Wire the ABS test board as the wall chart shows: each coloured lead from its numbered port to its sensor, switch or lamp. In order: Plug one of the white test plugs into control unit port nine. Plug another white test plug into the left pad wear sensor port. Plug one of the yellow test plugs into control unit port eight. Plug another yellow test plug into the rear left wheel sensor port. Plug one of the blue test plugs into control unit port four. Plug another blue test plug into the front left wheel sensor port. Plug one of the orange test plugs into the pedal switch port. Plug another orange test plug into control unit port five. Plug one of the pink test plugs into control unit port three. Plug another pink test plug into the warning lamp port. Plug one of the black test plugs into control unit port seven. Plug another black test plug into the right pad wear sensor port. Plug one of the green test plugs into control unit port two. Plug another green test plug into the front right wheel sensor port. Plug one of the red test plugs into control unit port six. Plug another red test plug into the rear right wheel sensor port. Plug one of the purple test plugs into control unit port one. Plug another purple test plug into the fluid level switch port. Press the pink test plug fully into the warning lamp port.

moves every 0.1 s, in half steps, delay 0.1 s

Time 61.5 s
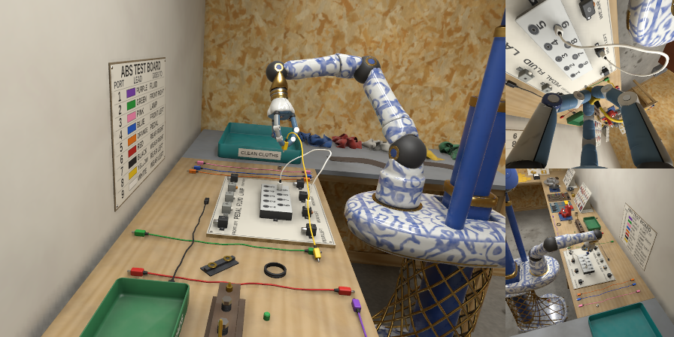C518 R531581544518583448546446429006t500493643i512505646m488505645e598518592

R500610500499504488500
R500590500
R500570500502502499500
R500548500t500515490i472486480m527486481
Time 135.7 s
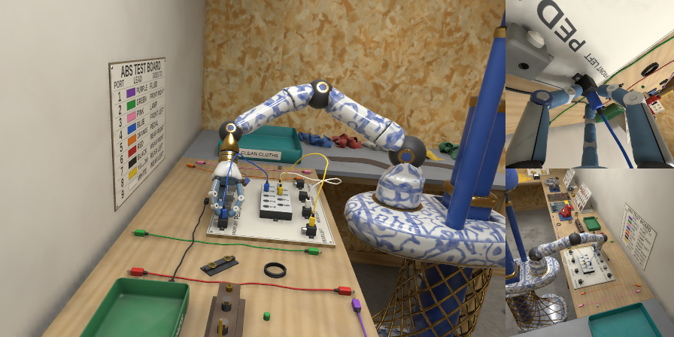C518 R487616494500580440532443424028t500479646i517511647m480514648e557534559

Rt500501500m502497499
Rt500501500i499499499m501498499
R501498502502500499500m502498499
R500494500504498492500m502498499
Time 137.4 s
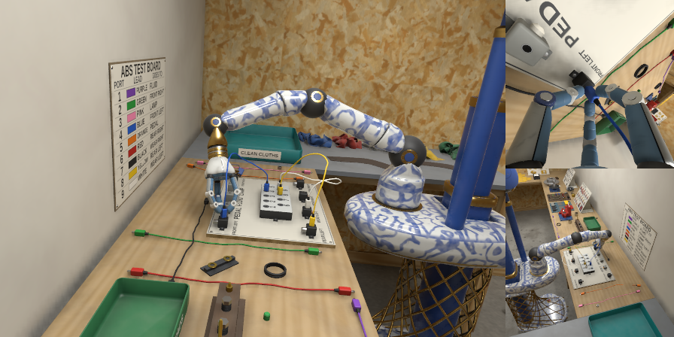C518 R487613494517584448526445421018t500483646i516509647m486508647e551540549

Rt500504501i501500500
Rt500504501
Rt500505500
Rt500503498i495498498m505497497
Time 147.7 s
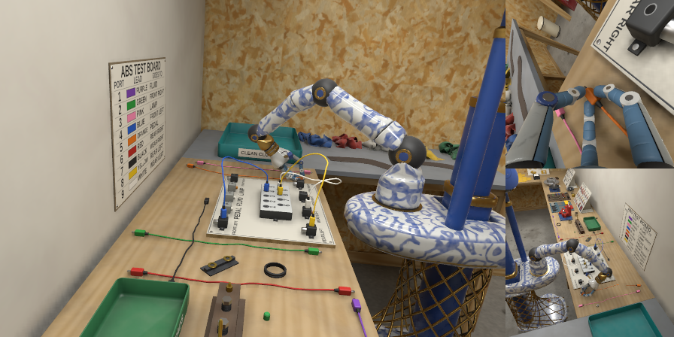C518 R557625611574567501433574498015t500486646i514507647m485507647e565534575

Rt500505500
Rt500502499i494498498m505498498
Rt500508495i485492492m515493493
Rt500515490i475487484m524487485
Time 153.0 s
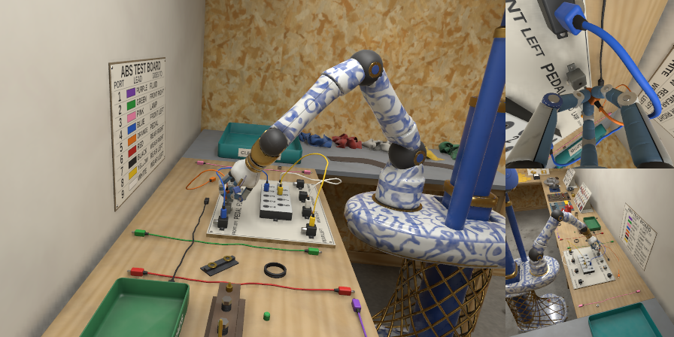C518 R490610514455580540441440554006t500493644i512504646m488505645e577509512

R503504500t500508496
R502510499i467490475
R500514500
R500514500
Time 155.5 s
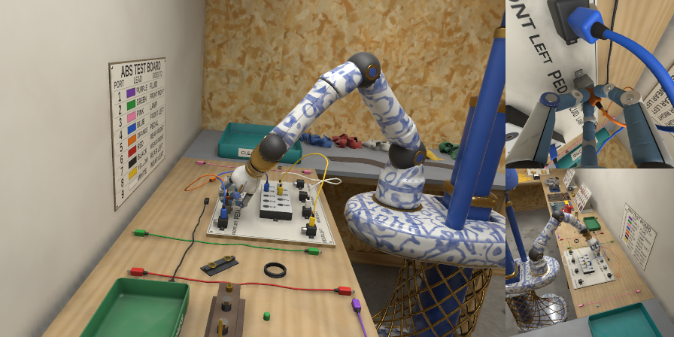C518 R490616514456581539441441555015t500489644i516507646m484507646e575510511

Rt500490503i502503501m498503501
Rt500491503
Rt500491504
Rt500489504
R505490497498500497500t500488505
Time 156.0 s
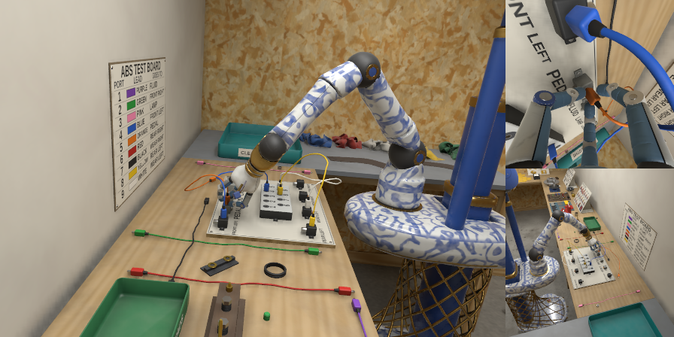C518 R490615514456581539441441555023t500484644i518510647m481510647e575510512

R512472489493500490500t500487505i500501500
R517452486486500483500
R515434487476500473500t500502499
R513424491465500461500t500506498
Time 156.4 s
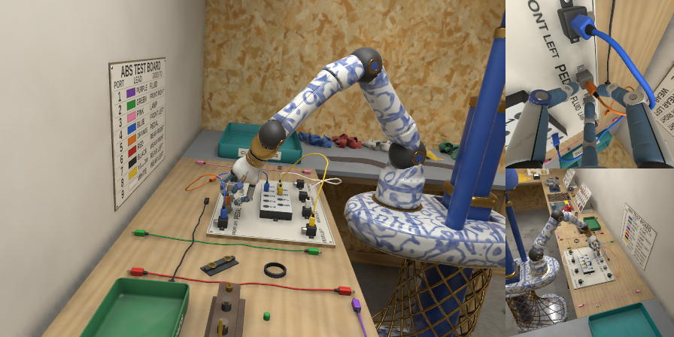C518 R494606511466589530435454560031t500473649i518511647m481510647e578506519

R510414490457500452500
R506396491462496456500t500503499
R504378495477492470500
R501376504495478482500e491506516
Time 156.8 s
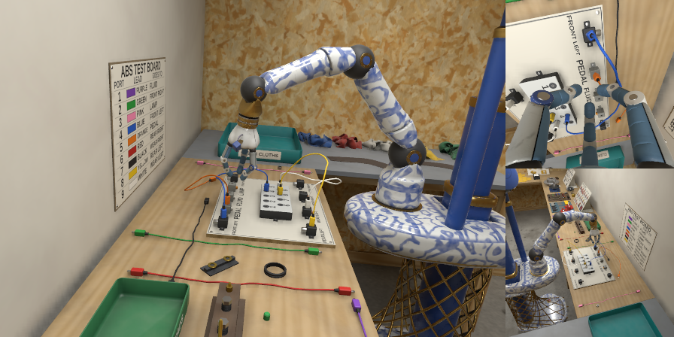C518 R496584509492599507425489565027t500478647i518511647m481510647e576505531

R493388522511458488500e486510505
R482420547521444488500e478516500
R473460570525436487500e472524505
R466486587529432485500
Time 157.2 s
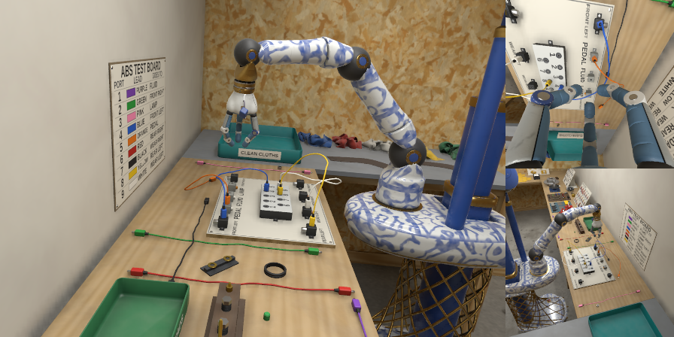C518 R492567519496598517405491531027t500478647i518511647m482510647e572508532

R464498596529432482500
R464500596527434479500
R464500596527436476500
R463500597529436475500
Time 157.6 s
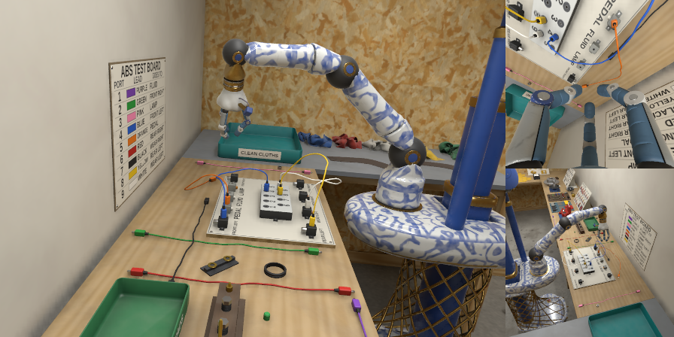C518 R484566540497594535402504481027t500478647i518511647m482510647e565516535

R463500597528436473500
R463500597527438469500
R463502597528438466500
R464508591528440463500
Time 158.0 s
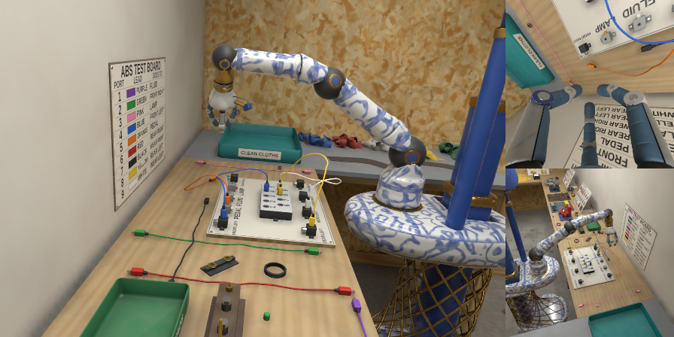C518 R476566562498586551425532442027t500478647i518511647m482510647e558526537

R467518586527442462500
R473548570526446460500
R482588547526450460500
R490618524524454461500
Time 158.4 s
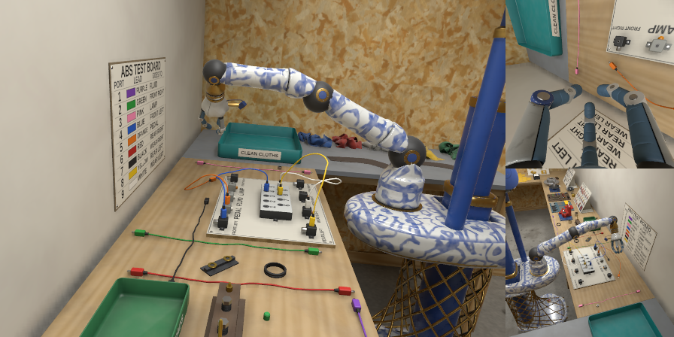C518 R471577577498576565466561428027t500478647i518511647m482510647e553534540

R496630508522460465500
R498626504517468471500e485530503
R500616507511478478500e483542507
R501598512507486485500
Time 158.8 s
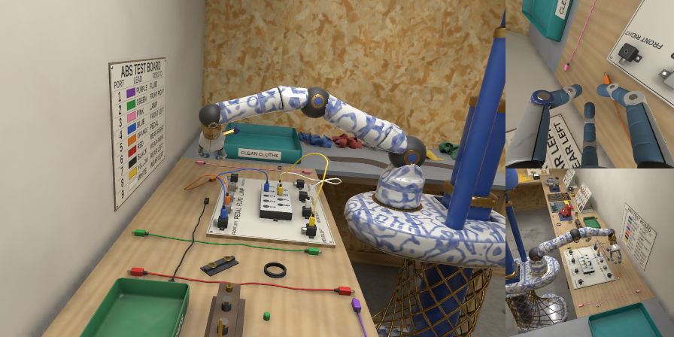C518 R470604579498568574498574432027t500478647i518511647m482510647e550541540

R499578513
R498556511
R500538510
R501522504
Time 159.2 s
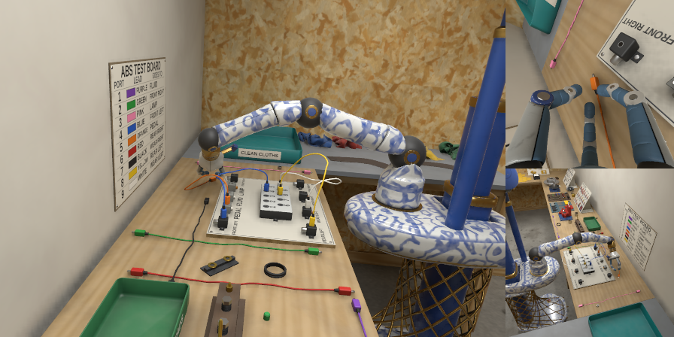C518 R470617581498567575502575433027t500478647i518511647m482510647e548548541

R501508502
hold
hold
R500500500
hold
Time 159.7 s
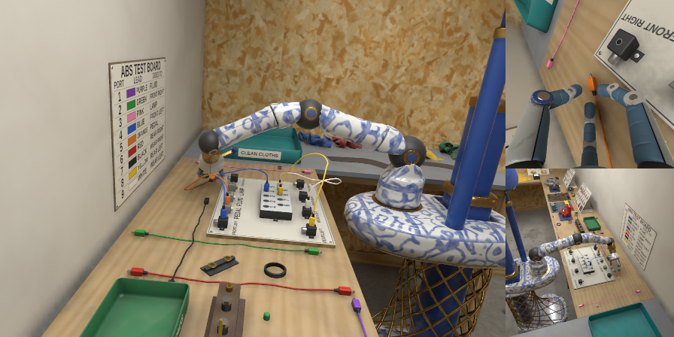C518 R470618582498567574502574433027t500478647i518511647m482510647e548548541

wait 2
R499506506500502500500
R498512514500506500500
R496520522500510500500
R496524525500512500500
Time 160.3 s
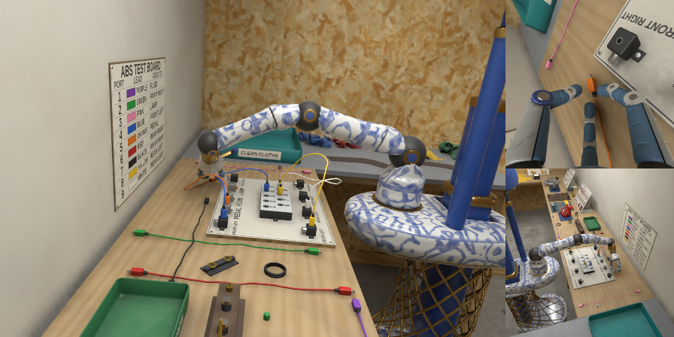C518 R470620584500567574500574433027t500478647i518511647m482510647e546554542

R497522524500510500500
R500518522
R500512517
R501508512
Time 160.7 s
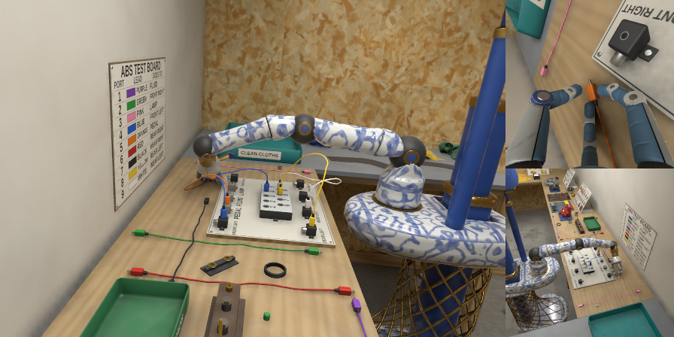C518 R469625589505567574496574433027t500478647i518511647m482510647e545561543

hold
R500504503
Rm500502500
hold
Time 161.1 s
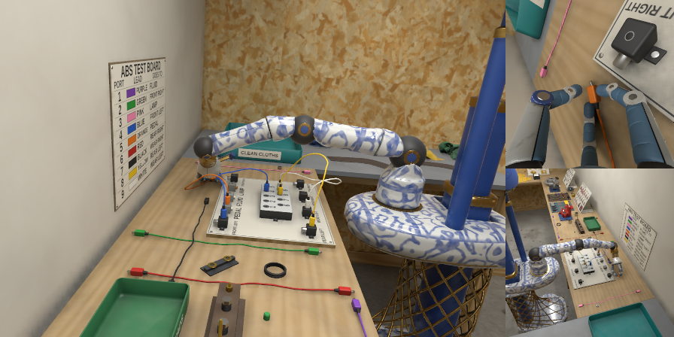C518 R469625590504567574496574433025t500478647i518509646m482509646e545562543

Rt500503500i498500500m502500500
Rt500505500i496499501m504499501
Rt500505500
Rt500505500i495499500m504499500
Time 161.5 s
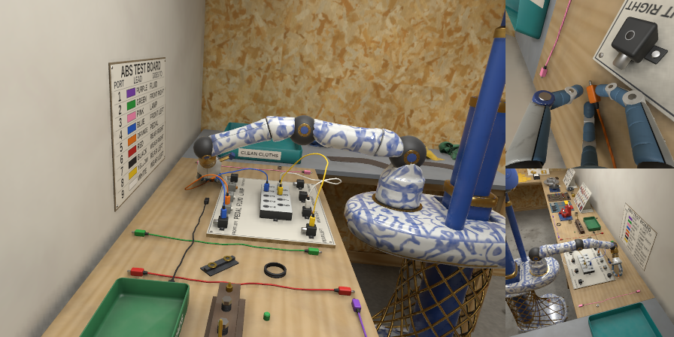C518 R469625590504567574496574433020t500482647i516508647m484508647e545562543

Rt500505500i499501500m500502500
Rt500505500i500502499
Rt500505500
Rt500504497i490496496m509497496
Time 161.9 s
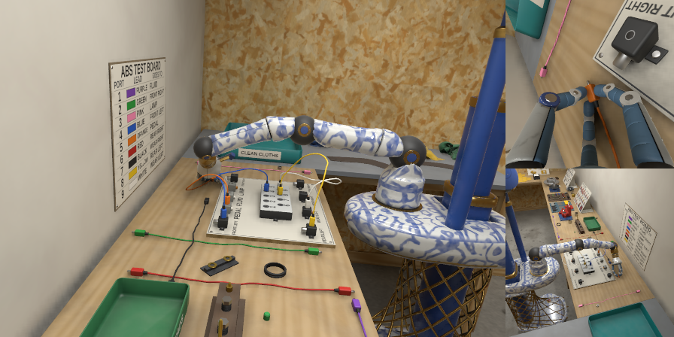C518 R469625590504567574496574433015t500488647i516507647m484507646e545562543

R500500500t500511493i480490490m519491490
Rt500518488i472485482m528486482
Rt500517489i471486480m528486481
Rm526487482
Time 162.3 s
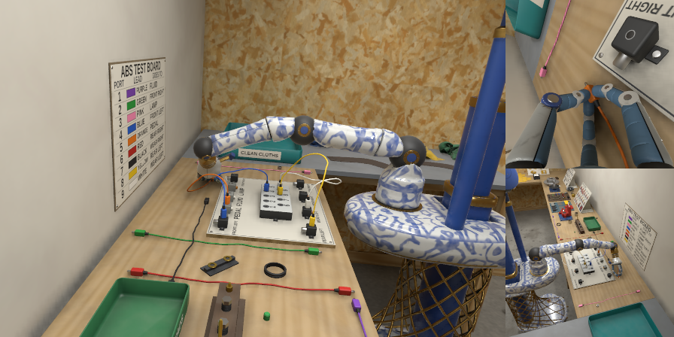C518 R469626590504567574496574433007t500493643i514504646m488505645e545562543

Rt500514491i470488479
Ri470489479
hold
Rt500511494i477491486m520491488
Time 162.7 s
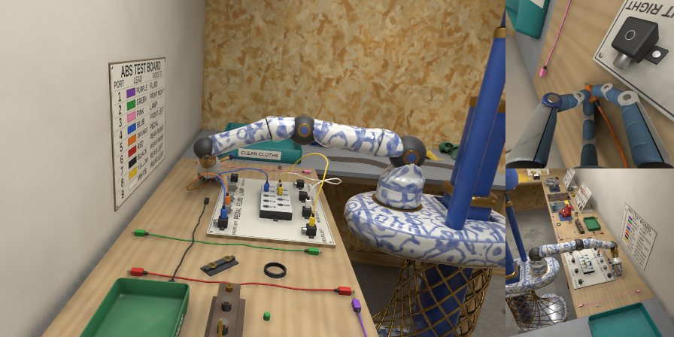C518 R469626590504567574496574433006t500493643i514504646m488504645e545562543

Rt500504498i491497496m507497496
Rt500499500i501500500m499500500
Rt500499500i501501500m499500500
Rt500498500i501501500m499500500
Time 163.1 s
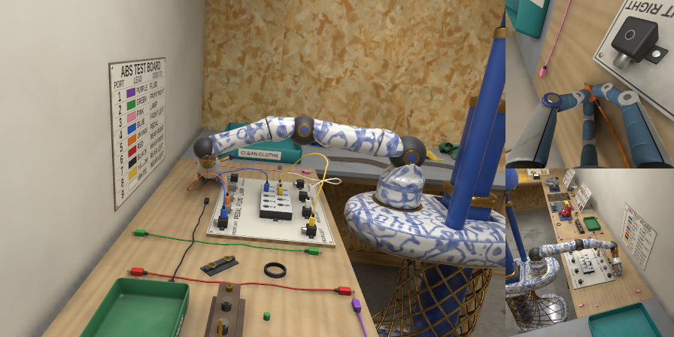C518 R469626590504567574496574433010t500492644i515504647m486505645e545562543

Rt500498499i501501499m499501499
Rt500493500i503503499m496503499
Rt500491502i503504500m495505501
Rt500491503i502504501
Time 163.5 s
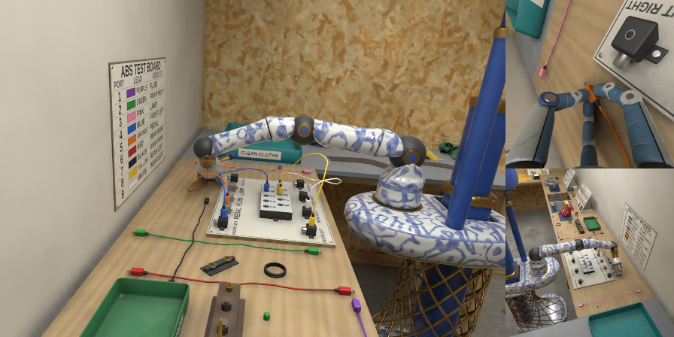C518 R469626590504567574496574433017t500487643i517506646m484507645e545562543

Rm499502502
Rt500497501i500503500m499502501
Ri500503500m499503501
R500498500m499503501
R500482497t500499500i500504501
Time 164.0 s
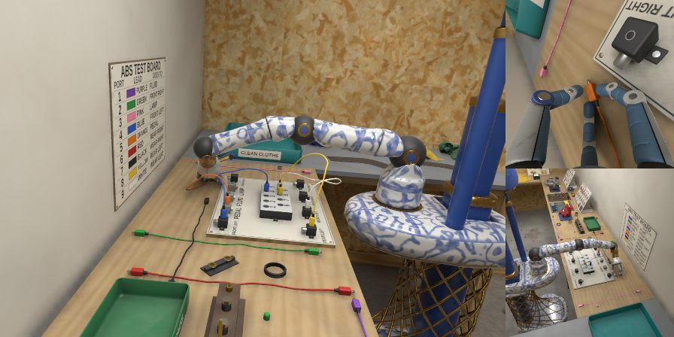C518 R469625590504567574496574433024t500480646i518509646m482509646e545561543

R501468492m499503501
R503466481500494500500i501500500m500501500
R504474468500488500500m500499500
R504484471500490500500
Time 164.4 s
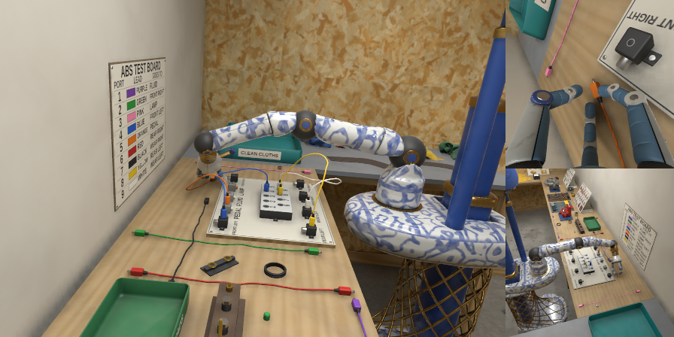C518 R469619587502567574498574433027t500479646i518512647m482512647e547552542

R503492481500494500500i500499500
R501498492
R500498497
hold
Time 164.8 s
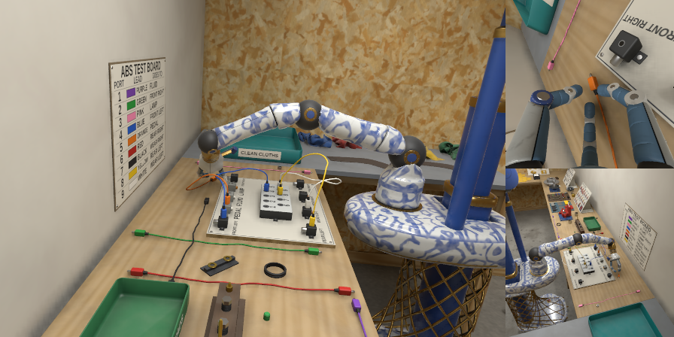C518 R470618583499567575501575433027t500479646i519511646m482511647e547549541

hold
hold
R499506506498508501500
R496512512498518501500
R494520516500524500500
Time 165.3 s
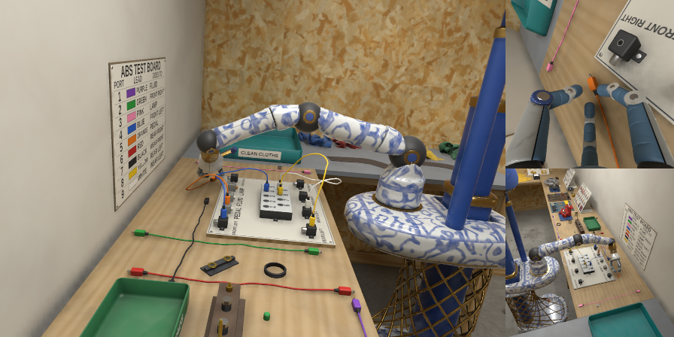C518 R470619584503567574496574433026t500479646i519511646m482511647e546555541

R496520515500522500500
R503512508500512500500e494618480
Re499556488
R503500500
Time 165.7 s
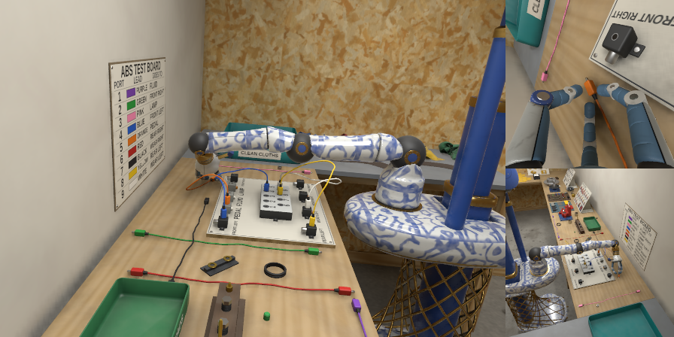C518 R470622586511568573489574433026t500479646i519511646m482511647e544577537

hold
hold
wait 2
Ri499500501m502499500
Rt500504501i496498501m505497500e499486506
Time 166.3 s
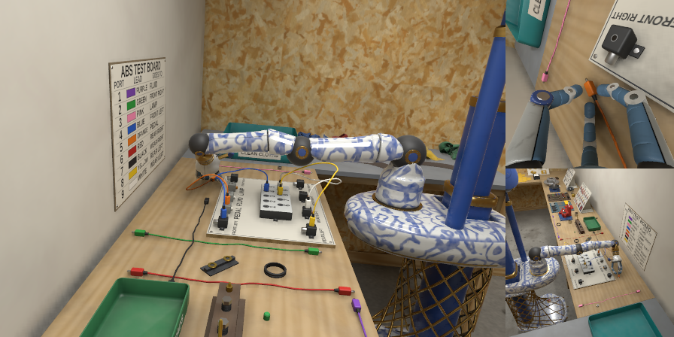C518 R470622586511567573490574433026t500479646i519511646m482510647e544578537

R501500502i496498500e496476505
Rt500504500i494497499m505497499e499478506
Rt500506500i494497500m505497500
Rt500506500i495497500m505497500
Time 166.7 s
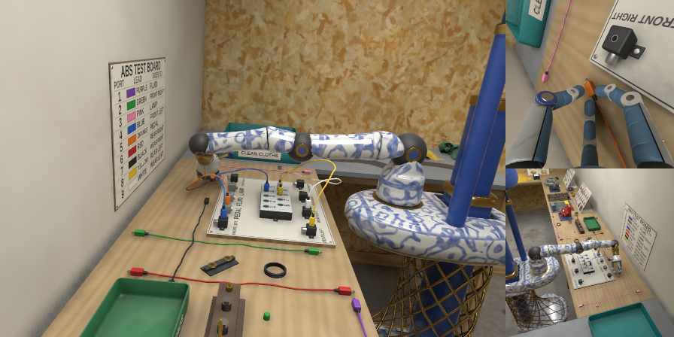C518 R470622587511567573490574433016t500483647i514508647m487507647e544574538

Rt500505500i495497500m504498500
Rt500503499i496498498m503498498
Rt500508496i489493494m511494494
R502500499t500502499i498498499m502499499
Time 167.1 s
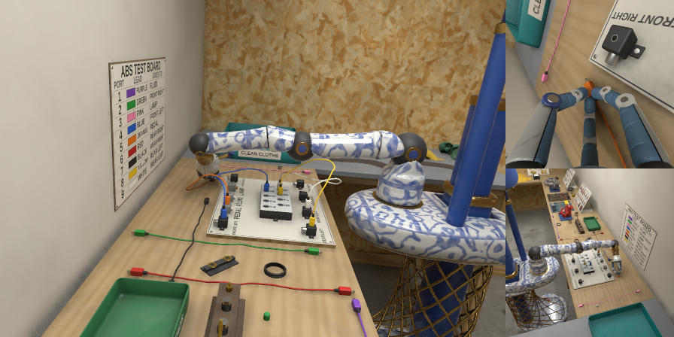C518 R470622587511567573490574433004t500489646i508505646m492505646e544574538

Rt500505497i493496496m507496496
Rt500502500i497499499m503499499
R500500500500500500500t500501500i498499499m502499499
hold
Rt500499501i501501501m499501501
hold
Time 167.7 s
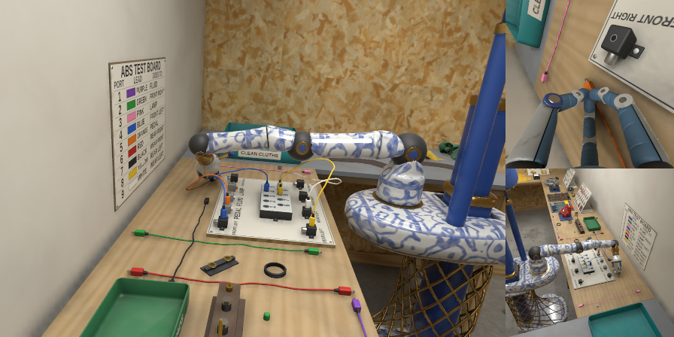C518 R470622586511567573490574434002t500490647i508504646m492504646e544573538

Ri501501501m499501501
Rt500499500i502502500m498502501e502512499
Rt500493500i507504500m493504500
Rt500489500i510506500m490506500
Rm491505500
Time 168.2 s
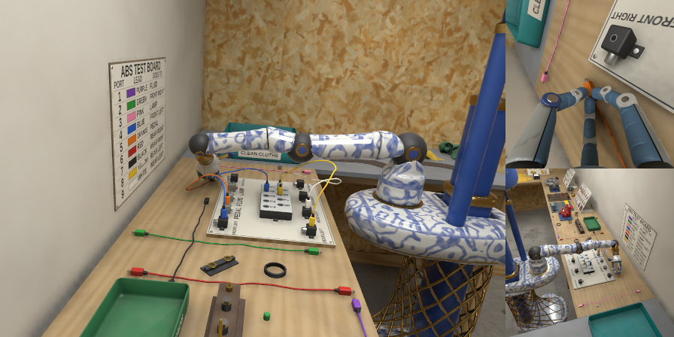C518 R470622586511567573490574433014t500484647i513508646m487507646e544575538

hold
hold
hold
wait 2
R497490502500496500500
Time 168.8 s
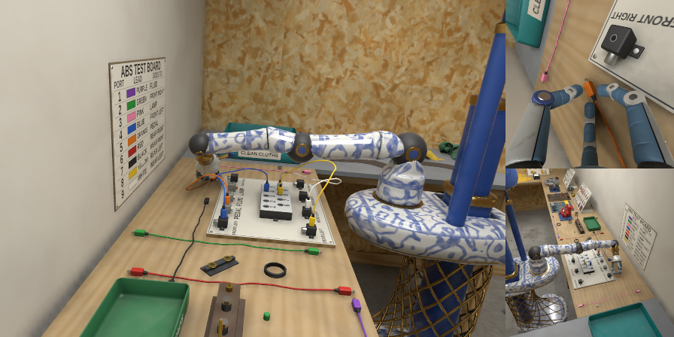C518 R470622586511567573490574434026t500479647i518511647m482511647e544575538

R498480501500490500500
R504484502500484500500
R508500501501478502500
R508506501502478503500
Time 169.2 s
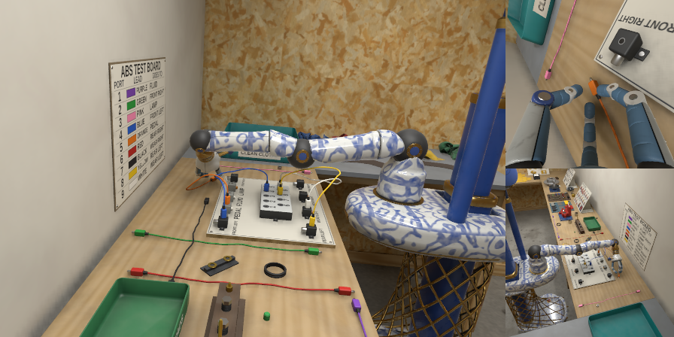C518 R469619587509567574495574433026t500479647i518511647m481511647e545579537

R510506500501474504500
hold
hold
hold
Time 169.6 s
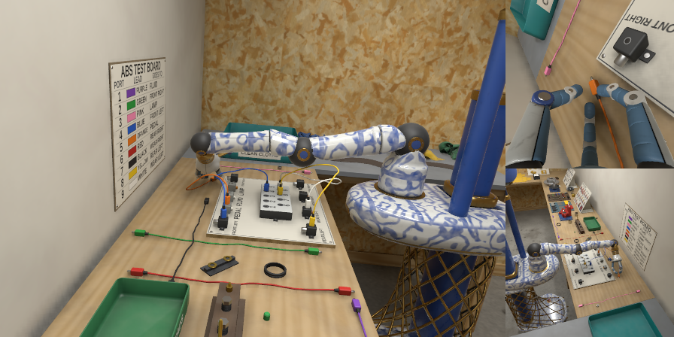C518 R469620587507566575500575434026t500479647i518511647m481511647e546578537

hold
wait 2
R517508507499478513500
R522516514499474516500
R525518519498474521500
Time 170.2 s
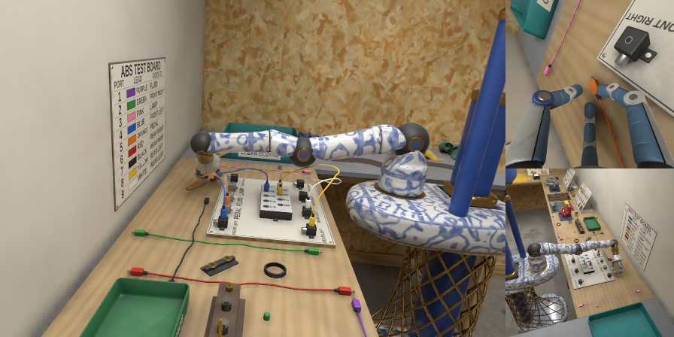C518 R469621588506566575502575434026t500479647i518511647m481511647e546577538

R526520521496472522500
R526514516
R525506512
hold
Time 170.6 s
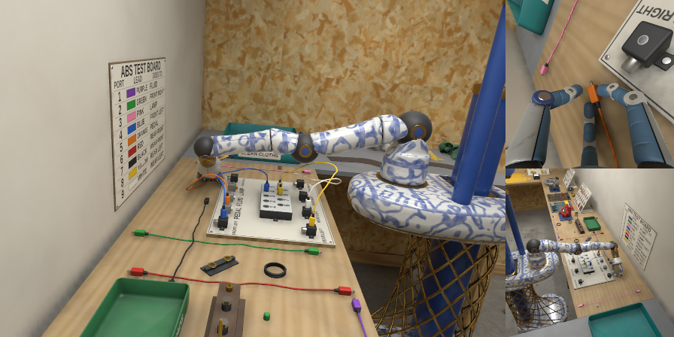C518 R469625591504566575503575434025t500479647i518510647m482509646e547576539

Rm499503501
Rm499503501
hold
R526504509m499504501
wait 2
Rt500503500i498499500m501502501
Rt500505500i496498500m503500501
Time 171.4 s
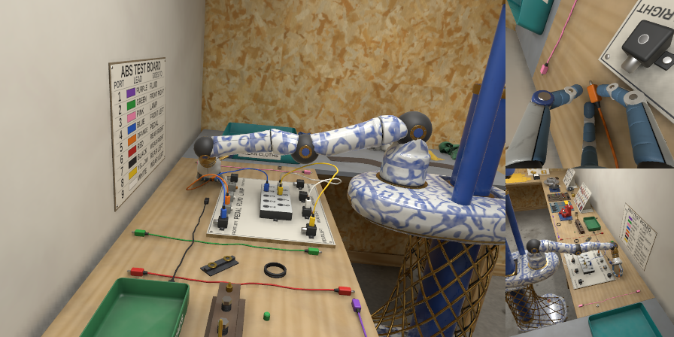C518 R469625591504566575503575433025t500479647i518510647m482509646e547576539

Rt500505500m504499501
Rt500505500i496497500m504499500
Rt500505500i495497500m501501500
Rt500505500i500500499
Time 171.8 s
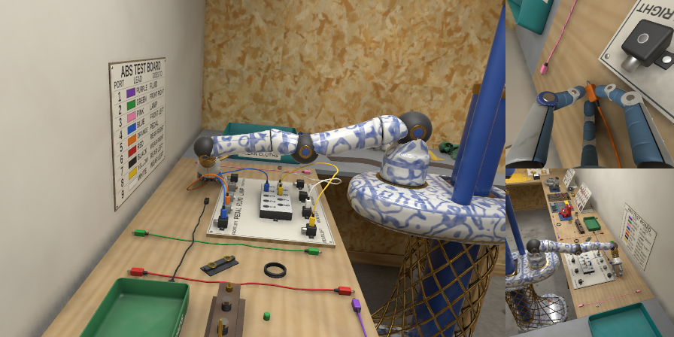C518 R469625591504566575503575433016t500485647i515508647m485508647e547576539

Rt500502499i496498498m505498498
Rt500508495i487493492m514493493
Rt500515490i477488485m523488485
Rt500519487i471486479m528485479
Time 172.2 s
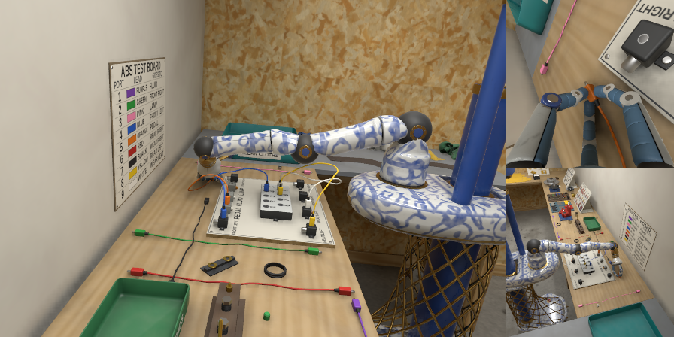C518 R469625591504566575503575433009t500491644i514505646m487506646e547576539

Rt500516490m527487481
Rt500514491
Rt500513492
hold
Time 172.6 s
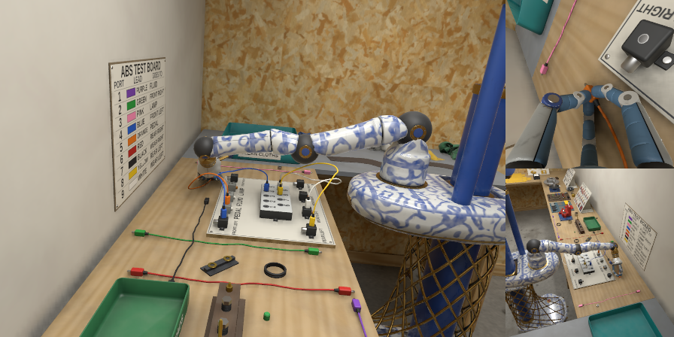C518 R469625591504566575503575433006t500494643i513504645m488505645e547576539

Ri471489480
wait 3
R526480509
R527456508495478521500
R533420506483480517500i470490479m527489481
R541384503466482511500
R552348498440484505500
R561382489434484507500t500512493
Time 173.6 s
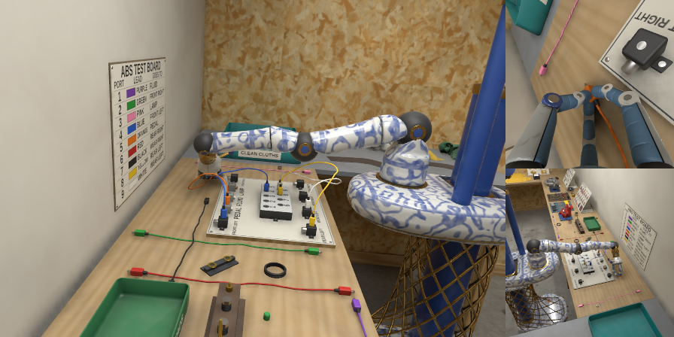C518 R470610592509577563504563422006t500494643i513504645m488505645e545563544

R562418481434486507500
R568422475433490505500
R590432464436492506500
R609450451439490503500
